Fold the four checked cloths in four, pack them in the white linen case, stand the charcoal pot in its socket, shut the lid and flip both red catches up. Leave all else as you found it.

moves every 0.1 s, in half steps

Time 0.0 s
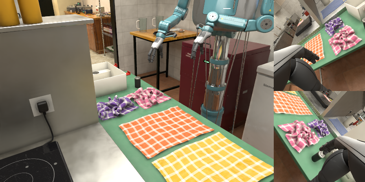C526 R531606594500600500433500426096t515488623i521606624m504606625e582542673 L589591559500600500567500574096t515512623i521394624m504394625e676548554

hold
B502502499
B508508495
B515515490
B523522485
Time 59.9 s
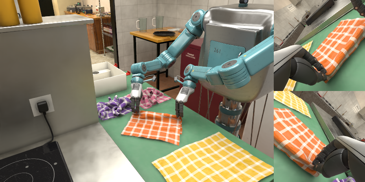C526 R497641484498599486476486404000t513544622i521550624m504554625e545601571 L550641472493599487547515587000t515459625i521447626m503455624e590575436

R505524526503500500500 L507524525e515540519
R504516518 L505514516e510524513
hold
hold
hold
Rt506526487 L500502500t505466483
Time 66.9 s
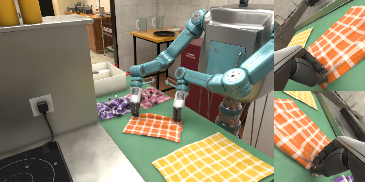C526 R497646484500600499477499403001t515537626i521555626m504551626e542600566 L547646471500600500524500597000t515463625i524450626m504448625e596585438

Ri500494500m500499499 L502504499t504462482i495524488m501511494
Ri500494499
Ri500493498
Rt501516495i499490496m501494498 L502506499
R500506503t503529488i498483492m501490495
Rt505537481i497478488m501487493
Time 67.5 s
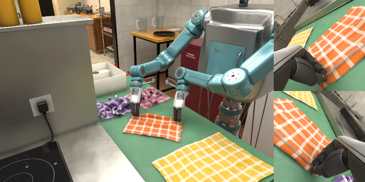C526 R497646484500600499477499403000t514537625i520551626m504551626e542600566 L547646471499600500524500597000t514462625i522449626m504448625e596585438

Rt505537482
R498508504
hold
hold
hold
R500506503
hold
R500508503
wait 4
R500506503
hold
hold
R500504503 L502504499
R498492501498502501500 L500490497496506501500
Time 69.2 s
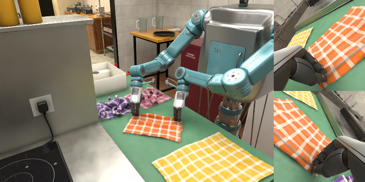C526 R497645484500600499477500403000t515538625i521551625m504551626e542600566 L547646471499600500525500597000t514462625i522449626m504449625e596585438

R500478500494502502500 L500476497493512501500
R499468498491500502500 L500466497491516502500
R500464497491500502500 L502464499491516502500
R499464498492500503500 L500464500491518502500
R500466500494500502500 L500464500491518502500
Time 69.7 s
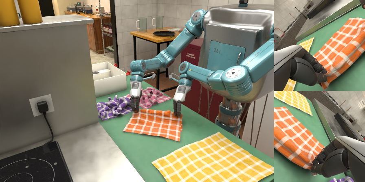C526 R497637484498600493476492403000t515538625i521551625m504551626e542599569 L547637470497600492539508592000t514461625i522449626m504449625e594582435

R500464500496500501500 L501464502494518502500
R500462500496500501500 L501464502496518501500e492474483
R500464500496500501500 L501464502496518501500e492472481
R499464498496500501500 L501464502497520502500e495474481
R499464498496500501500 L501464502497520502500
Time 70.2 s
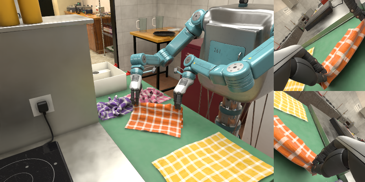C526 R497627483497599489476488404000t515538625i521551626m504551626e541598570 L547627470493599489554513583000t514461625i522449626m504449625e593575431

R500464500496500501500 L501464502497520502500
R500464500496500501500 L503464500496518501500t506463482
R500464500494500502500 L501464502494518502500i497525487
R500464500494500502500 L501464502497518502500m501511494
R500464500496500501500 L501464502497518502500
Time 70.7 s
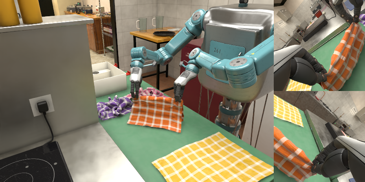C526 R497617483496599484476483404000t515538625i521551626m504551626e539596572 L547617471489599487567517572000t514461625i521448626m504449625e592569427

R498464501496500501500 L501464502497516502500
R500464503 L502464503497514502500i497526487e494472489
R499464506496500501500 L502466506497512502500e492470493
R501464507496500501500 L503466508497512502500e491462495
R502464509496500501500 L503464508498512504500e489452496
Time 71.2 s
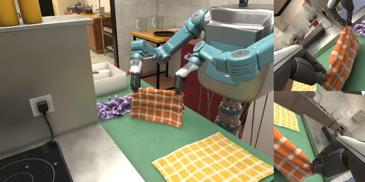C526 R497608484495598480476480405000t515538625i521551626m504551626e538594573 L547608472484598486575521563000t514461625i522448626m503449625e590561424

R502464509496500501500 L503464508498512504500e489446496
R502466509496500501500 L503464508497512502500e489444499
R502468509496500501500 L503466508497512502500e492446499
R499480506 L502480506e494462502
Le498486501
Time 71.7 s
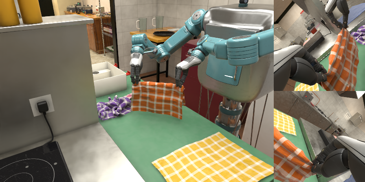C526 R498600486494597477477476406000t515538625i521551626m504551626e536592574 L548600474481597486579524556000t514461625i522448626m503449625e588548423

R500500500
hold
hold
hold
hold
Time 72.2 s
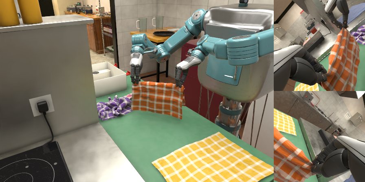C526 R498600486494597477477476406000t515538625i521551626m504551626e536592574 L548600474481597486579524556000t514461625i522448626m503449625e588548424

hold
hold
hold
hold
hold
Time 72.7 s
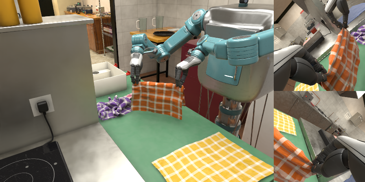C526 R498600486494597477477476406000t515538625i521551626m504551626e536592574 L548600474481597486579524556000t514461625i522448626m503449625e588548423

hold
hold
hold
hold
hold
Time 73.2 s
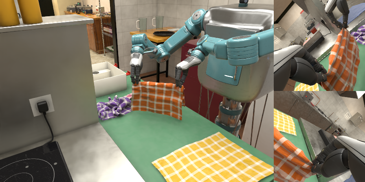C526 R498600486494597477477476406000t515538625i521551626m504551626e536592574 L548600474481597486579524556000t514461625i522448626m503449625e588548423

hold
hold
R496500495500504500500 L494498487500498500500
R494498492500508500500 L489496470500496500500
R493496491500510500500 L486496463500494500500
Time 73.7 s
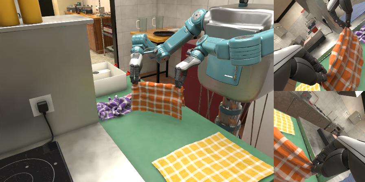C526 R497600485494597477473476407000t515538625i521551626m504551626e536592574 L546600470481597485578524558000t514461625i522448626m503449625e589548421

R493496491500510500500 L484496464500494500500
R493498491500510500500 L486496466500494500500
R494498489500510500500 L484498464500494500500
R493498488498508501500 L484498464500494500500
R493498488498508501500 L483498465498494501500
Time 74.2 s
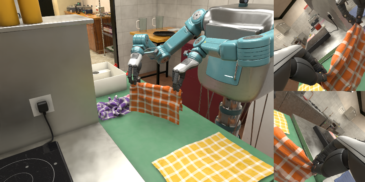C526 R495599482492597477465476409000t515538625i521551626m504551626e536593571 L542599460482597484574524562000t514461625i522448626m503449625e593547416

R494500489500510500500 L484498467498494501500e510490484
R496500488500510500500 L484500467500494500500e510490484
R496500488501510502500 L483500465500494500500e512494483
R496498488501510502500 L481498466500494500500e510496487
R494498489500510500500 L481498466500494500500e508496491
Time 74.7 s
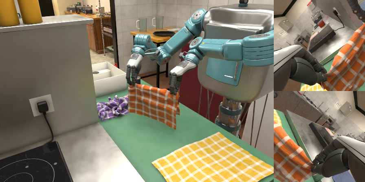C526 R494599479489597479457476413000t515538625i521551626m504551626e536593567 L537599451483597483571524566000t514461625i522448626m503449625e595545412

R496500488500508500500 L481500466500494500500
R496500488500510500500 L481500466
R494500487500514500500 L480500468500502500500
R496500485500518500500 L477498465502504499500
R496500482502518499500 L475500461502508499500
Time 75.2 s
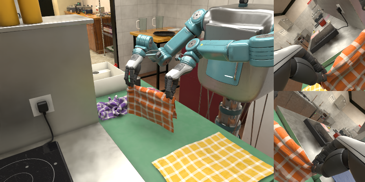C526 R492599475487597480447477419000t515538625i521551625m504551626e536594562 L532599442484597484571523567000t514461625i522448626m503449625e599545408

R496500482502518499500 L474500457502510499500
R495500481502520499500 L472500458502510499500e521490478
R495500481502520499500 L471500460502508499500e516490485
R497502480502520499500 L471502460502508499500e516494485
R498502481503520498500 L472502461502510499500
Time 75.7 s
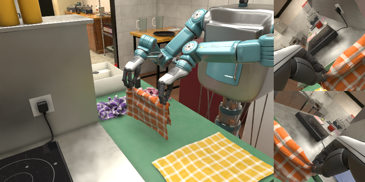C526 R491600471486598485433479429000t515538625i521551625m504551626e537594554 L524599431484598487577521561000t514461625i522448626m503449625e603543404

R496502482503520498500 L473502463502510499500
R496500482502518499500 L476500466502508499500
R498504484502518499500 L479502470502508499500
R499504488502520499500 L480502475502510499500
R500502490502520499500e498492481 L485504478502510499500
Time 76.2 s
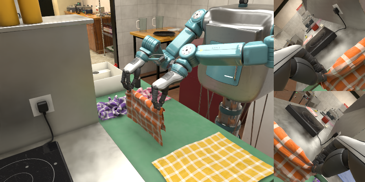C526 R490600467485598489421481442000t514538625i521551625m504551626e538594546 L518600423485598489582518554000t514461625i522448626m503449625e606543402

R499504493502518499500e493488491 L492504486502508499500
R500506497502514499500 L496506495502506499500
R508516504502508499500 L505516503
R515526509 L516526508500502500500
R521532514 L521532511
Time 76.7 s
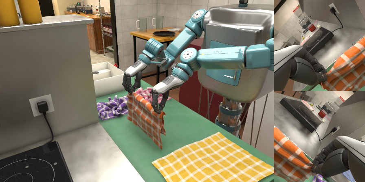C526 R492604467485599491416483449000t514538625i521551625m504551626e539594546 L519604423485598491584517551000t514461625i522448626m503449625e607545400

R524534514 L524534514e505512496
R524534514 L524534514
R521532514502500499500 L521530514502500499500
R520528512 L520528512
R520528512500500497500 L521530511500500497500
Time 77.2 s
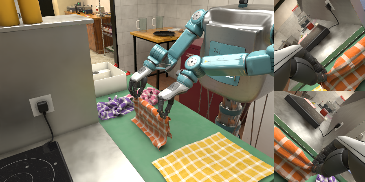C526 R498613471486599492416483449000t514538625i521551625m504551626e543600551 L525612427486599491584517551000t514461625i522448626m503449625e609549400

R521528514500500497500 L523530513500500497500
R521528514 L521528514
R523528513502500499500 L521528514502500499500
R523528513 L523528513502500499500
R523528513502500499500 L523528513500500497500e503510500
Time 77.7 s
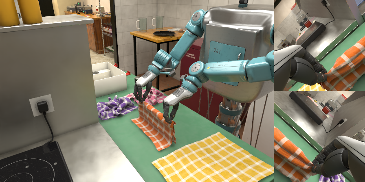C526 R504620474487599492415485449000t514538625i521551625m504551626e548604556 L531620430487599492585515551000t514461625i522448626m503449625e610554399

R521528514 L523526513500500497500e501508502
R521528514500500497500 L523528513
R524528514 L523528513502500499500
R524528514502500499500 L523528513
R522526515502500499500 L524528514502500499500
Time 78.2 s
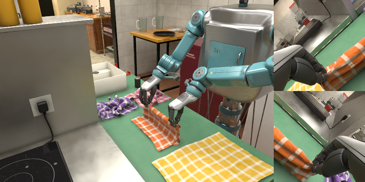C526 R510628478489599493415487449000t514538625i521551625m504551626e553607561 L537627434489599493585513551000t514461625i522448626m503449625e611557399

R524526514 L524526514500500497500
R524526514502500499500 L524526514500500497500
R524526514502500496500 L524526514
R524526514 L524526514502500499500e502512503
R524526514 L524526514
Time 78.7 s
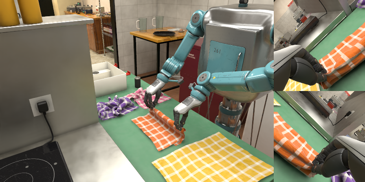C526 R517634482491599494415489448000t514538625i521551625m504551626e557610566 L544634438490599494585512552000t514461625i522448626m503449625e613562400

R522526515502500499500 L525526516502500499500
R525526516 L525526516500500497500
R525524516502500499500 L524524514
R525524516 L525524516502500499500
R525524516502500499500 L528524516502500499500
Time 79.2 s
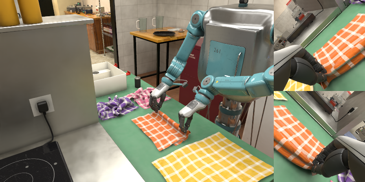C526 R523641486491600495415490448000t514538625i521551625m504551626e563611571 L550641442491600495585510552000t514461625i522448626m503449625e614567401

R527524515 L527524515
R525522516500500497500 L524522514500500497500e501510504
R516514510 L516514510
hold
hold
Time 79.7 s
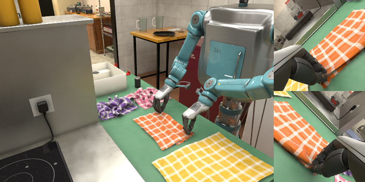C526 R528645489493600495415491448000t514538625i521551625m504551626e566612575 L555644445493600495585509552000t514461625i522448626m503449625e614570402

hold
Rt505532485i498481491m501489494 Lt505468484i497522489m501509495
Rt503516493i499494496m500500497 L500500500502502499500t503484493i499505498m501500498
R500500500502500499500t501496499i500510500m499512500 Lt502504498i499491499m501489499
Rt501489500i500516501m498515500 Lt501512500i499486500m501487500
R500500500t501486500i500515500m499514500 Lt501515500i500484499m501487500
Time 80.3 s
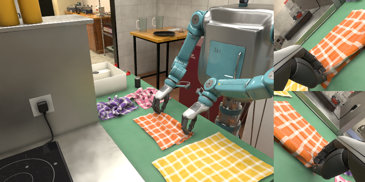C526 R528645489493600496415492448009t515536624i521560625m504561625e566612574 L555644445493600496586508551008t515464624i521442625m504440624e615569402

R502500499502500499500i500508500m500506500 L499500498502500499500t500510501i500491500m500493501
Rt500497500i500502500 Li500498500m500498501
Ri500499500m500499500
Lt500499500m500501500
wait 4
L501500502
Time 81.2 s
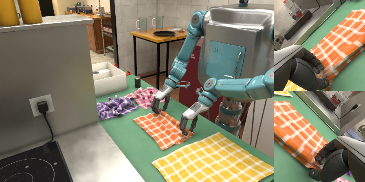C526 R528645489494600497415493448024t516527624i521566625m504566625e566612574 L555644444494600496586507551024t515473624i521434626m504434625e615569402

hold
hold
hold
R498478501500500497500 L498478501503500498500
R497456500503500495500 L497458500503500495500
R495458497503500495500 L495460497503500495500
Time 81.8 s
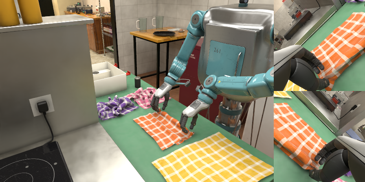C526 R528640489495600497415495448024t516527624i521566625m504566625e564612573 L554640445495600498586505551024t515473624i521434626m504434625e615567400

R492474496502502496500 L493476495502500496500
R488486494500502497500 L488486491
R484492490500500497500 L484490490500498497500
R479494486 L479494486e490486500
R472496484502500499500 L472496484502500499500e490484500
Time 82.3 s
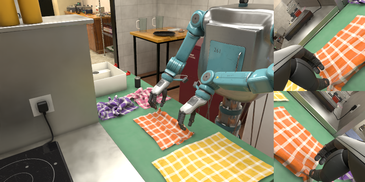C526 R524636487498600499414498448024t516527624i521566625m504566625e561611568 L551636442498600499585502552024t515473624i521434626m504434625e614563400

R465496482 L467496480
R461496480 L463496479
R459496477 L459496474
R453496473500500497500 L454496470502500499500
R446498471 L448498467
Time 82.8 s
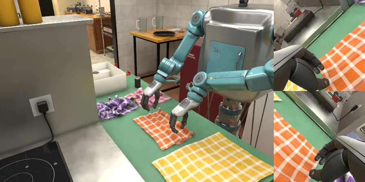C526 R514635481500600500414499449024t516527624i521566625m504566625e555608561 L541635436499600500586501552024t515473624i521434626m504434625e612561400

R443500466 L444500465e480488510
R439500464500500500500 L440500463500500500500
R440498466 L442498462
R461498480500500500500 L463498476500500500500
R487500493 L485498491
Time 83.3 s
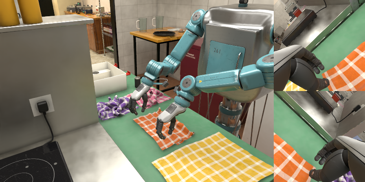C526 R500635473501600500414501449024t516527624i521566625m504566625e548603551 L527635427500600501585500552024t515473624i521434626m504434625e607559404

L500500500500500500500
hold
hold
L500500500
Rt500498500i500502500m500502500 L500502500t500502500i500498500m500498500
R501508502 L499508496t500503500
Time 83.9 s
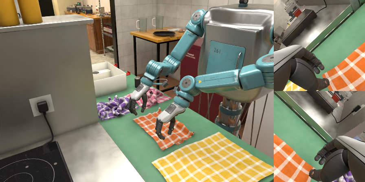C526 R500635473500600500414500448025t516527624i521567625m504567625e548603551 L527635427500600501585500552024t515473624i521433626m504433625e607559404

R501518504i500502500m500502500 L497518492i500498500m500498500
R501524504 L497522492
R501524504 L498524494
R501524502 L499524496
R501524502 L500524497
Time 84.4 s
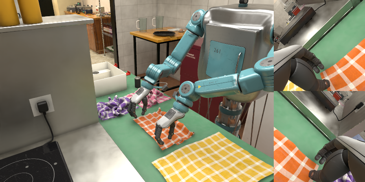C526 R500641473500600500414500449029t515525624i521569625m504569625e550604552 L527641425500600501586499552029t515475624i521431626m504431625e606563405

R502524499 L502522499498500501500
R500522500 L502522499
R500512500 L500514500
Le495496504
R500500500
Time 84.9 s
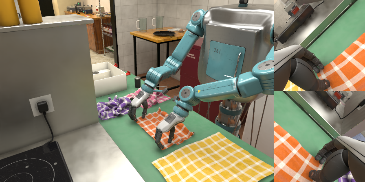C526 R500645473500600500414500449029t515525624i521569625m504569625e551605552 L527645425500600500586500552029t515475624i521431626m504431625e606565406

hold
hold
R500502500 L500502500
R500504500 L500504500
R500506500 L500504500
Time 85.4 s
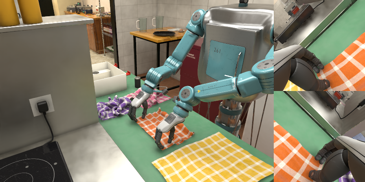C526 R500645473500600500414500449029t515525624i521569625m504569625e551605552 L527645425500600500586500552029t515475624i521431626m504431625e606565406

R500506500 L500506500
R500506500 L500506500
R500506500 L500506500
R500508500 L500506500
L500508500
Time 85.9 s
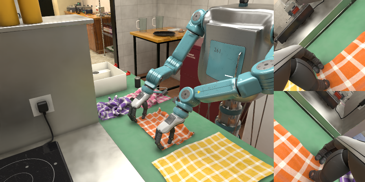C526 R500646473500600500414500449029t515525624i521568625m504568625e551605552 L527646425499600500586501552029t515476624i521432626m504432625e606565407

R501508502
Lt501499500
Rt500499500 Lm500499500
Li500499500
hold
Rt500502500i500498500m500498500 Lt501496500i500503500m500502500
Rt500504500i500495500m500495500 Lt501495500i500505500m500505500
L500506500t500495500
Rt500504500i500495500m500495500 Lt500495500i500505500m500505500
Rt500504500i500495500m500496500 Lt500495500i500505500m500505500
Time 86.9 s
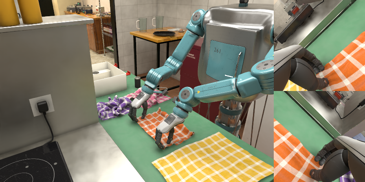C526 R500646473500600500414500449020t515528624i521564625m504563625e552605552 L526646425499600500586500552019t515471624i521437625m504436625e606565407

Rt500504500i500495500m500496500 Li500505500m500505500
Rt500504500i500495500m500496500 Lt500495500i500505500m500505500
Rt500504500i500495500m500496500 Lt500495500i500505500m500505500
Rt500504500i500495500m500495500 L502508499t500495500i500505500m500505500
R501506502t500504500i500494500m500495500 Lt500495500i500506500m500505500
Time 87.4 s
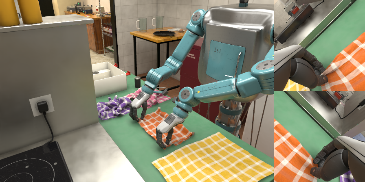C526 R500646473500600499414500449008t515534624i521557626m504557625e552605552 L526646425499600500586501552005t515464625i521444626m504444625e606565407

Rt500504500i500494500m500495500 Lt500495500i500506500m500505500
R500508500t500505500i500494499m500495500 Lt500494500i500506499m500505500
Rt500505500i500494499m500495500 Lt500492499i500506498m500506499
Rt500506500i500495499m500495500 L502508499t500495499i500504499m500502499
R500508503t501508498m500498499 L502508499t502483494i499512496m500505497
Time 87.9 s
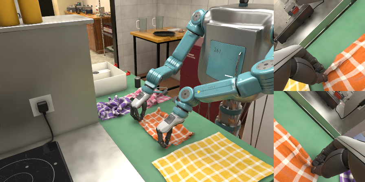C526 R500646473500600500414500449000t515536625i521551626m504550626e552605552 L526646425499600500586501552000t515462626i521448626m504449626e606565407

Rt502522492i498486494m501493496 Lt503471487i498520491m501509495
Rt504533485i497479490m501489494 L502506499t505463481i497525487m501512493
R498506501t504533483i498478488m501488494
Ri498478488 Lt505465482
L503506498t505465482m502507497
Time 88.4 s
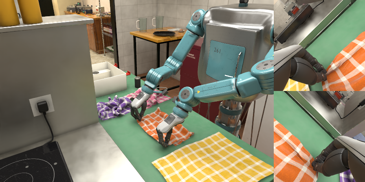C526 R500646473500600500414500449000t514544623i521548625m505546624e551605552 L526646426499600500586500552000t514459625i521449626m503454623e606565407

L503508498
R501508502t505530484
Li497525487
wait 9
R503488500501498502500 L506488501
R504470502500498503500 L512470503498500501500
